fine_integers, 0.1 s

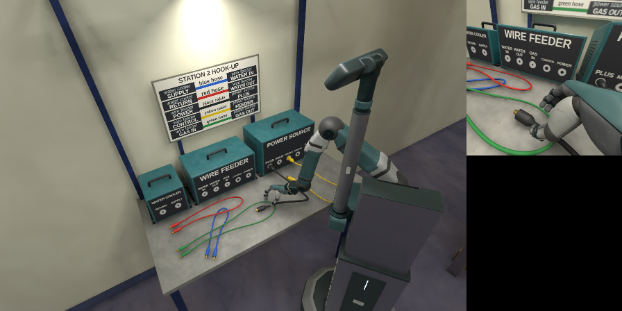R 47 531 915, -41 37 -84, 59 80 7, 39, tips 15 20 124, 21 74 126, 4 74 125. Base. Camera -875 186 1977, 69 40 -59, 44 -89 -10
4727,53124,91469,-7875,-24713,-3224,3928,1519,1971,12422,2099,7401,12557,437,7397,12482,0,0,0

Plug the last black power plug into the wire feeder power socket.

4596,53178,91730,-7931,-24393,-3509,3970,1528,1981,12423,2096,7460,12516,440,7391,12486,21,1,-2
